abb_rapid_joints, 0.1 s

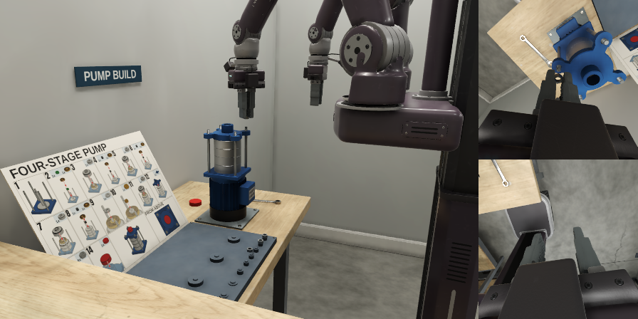R joints 25 2 19 132 1 26 -29, 288 -294 1043, 1 0 -100, 6 -100 0, 44. L joints -27 19 28 91 0 42 166, 416 9 1029, -1 0 -100, 65 76 0, 12. Torso joints 775. Base. Camera -24 996 1180, 41 -88 -26, -91 -42 0
T_ROB_R: MoveAbsJ [25.2,2.1,18.8,132.4,0.8,26.2,-29.2], vmax, fine, tool0;
T_ROB_R: g_MoveTo 44.4;
T_ROB_L: MoveAbsJ [-26.7,19.1,27.8,91.1,0.1,42.2,166.0], vmax, fine, tool0;
T_ROB_L: g_MoveTo 12.0;
Set_torso [775.0];
Set_base [0.0,0.0,0.0];

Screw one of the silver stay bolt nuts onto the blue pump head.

T_ROB_L: MoveAbsJ [-26.7,19.7,28.3,91.0,0.1,41.2,166.0], vmax, fine, tool0;
T_ROB_L: g_MoveTo 8.2;
